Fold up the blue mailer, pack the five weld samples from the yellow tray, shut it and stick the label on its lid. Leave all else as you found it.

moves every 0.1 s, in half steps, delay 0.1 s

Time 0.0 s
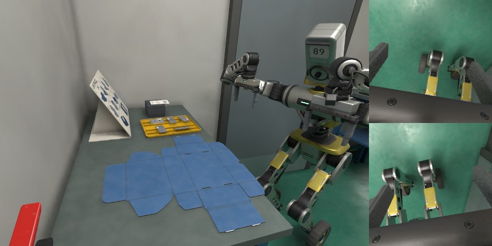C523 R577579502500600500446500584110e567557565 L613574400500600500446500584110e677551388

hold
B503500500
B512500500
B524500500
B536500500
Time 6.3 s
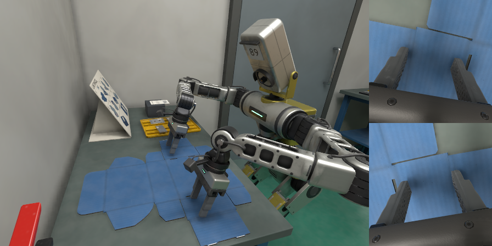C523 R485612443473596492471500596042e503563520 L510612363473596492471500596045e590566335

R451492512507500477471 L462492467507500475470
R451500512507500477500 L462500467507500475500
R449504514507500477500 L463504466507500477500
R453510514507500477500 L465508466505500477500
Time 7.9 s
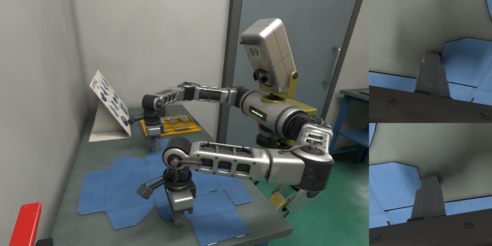C523 R468618445500600500472500596000e502567508 L496618352500600500471500596000e567566346

R503486490 L497486508
R502470488 L497470510
R508454481 L495454521e495476509
R509454477 L493454523e491474511
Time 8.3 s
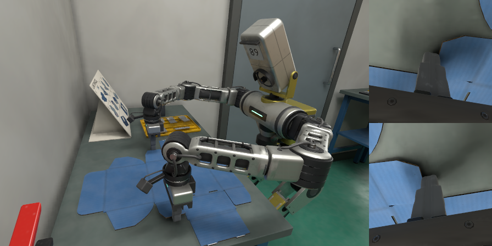C523 R468613444500600501472499596000e502566507 L495613353500600499471501596000e567565346

R503480494 L497480506
R498512514 L504514485
R494538519 L506540481
R497548508 L503546492
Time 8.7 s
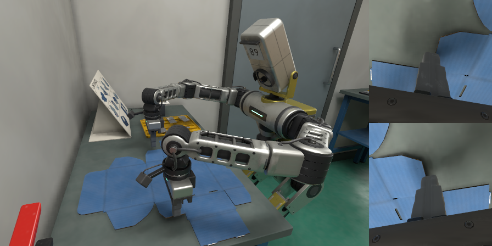C523 R468612445500600500472500596000e503564507 L496612353500600500471500596000e567563347

R501532496 L498532502
R503506490 L497506510
R504476485 L496476517
R507458477 L493458523
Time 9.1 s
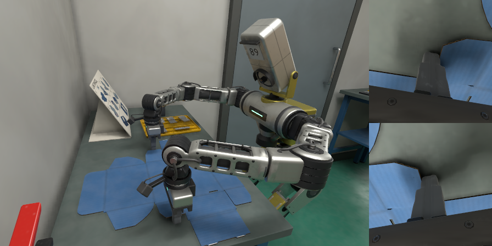C523 R468616444500600501472499596000e502567507 L496616353500600500471500596000e567566346

R510452466 L490452534
R513458458 L487458542
R514468450 L484468550
R515478446 L483478555e482484520
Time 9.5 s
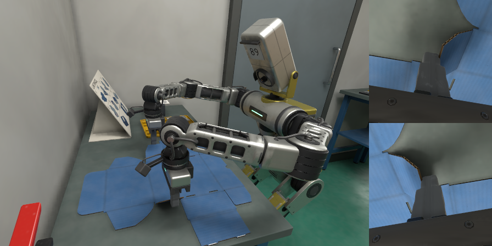C523 R470606438500600501472499596000e504562502 L494606360500600499471501596000e565562348

R516492448 L484492550e480486521
R514498452 L488498546
R513514456 L487514544
R511526460 L487528542
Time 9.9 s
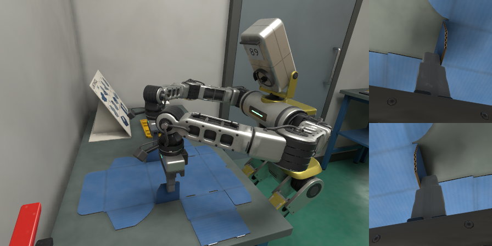C523 R473604427500600500472500596000e506561491 L490604370500600500471500596000e560559353

R510534465 L490534535
R506536471 L492534529
R505536477 L493536521
R504534481 L494534517
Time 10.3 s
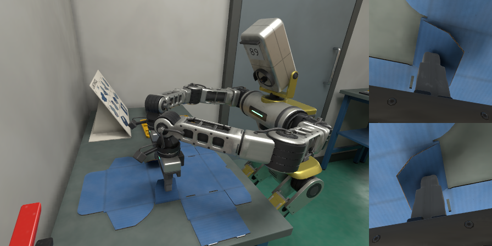C523 R475612420500600500471500596000e508564484 L488611378500600500471500596000e557562355

R503522490 L497524510
R502506498 L500506502
R498476514 L504476485
R490454532 L510454466
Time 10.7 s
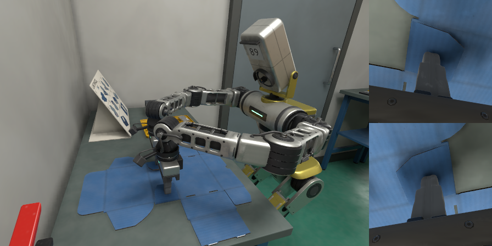C523 R476615419500600500471500596000e509566482 L488615379500600500471500596000e556564356

R484456550 L514454450e524476483
R482470567 L520470435
R485486587 L532486419
R490496600 L545498410
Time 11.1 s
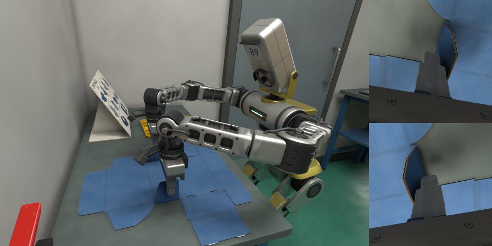C523 R472607431500600500471500596000e506562492 L492607367500600500471500596000e561560352

R507504606 L562504414
R523506606e499498619 L575506422
R531508605 L580506427e583506455
R533508603 L582508431e586508461
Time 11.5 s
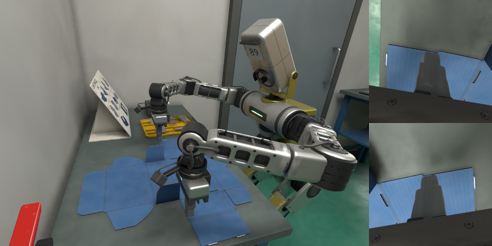C523 R474607454499600499471500596000e503562517 L506607349500600500471500596000e575563342

R537512600 L585512435e587514467
R540518594 L583518441e581520474
R539526566 L566526463e566516484
R533532534 L545530488
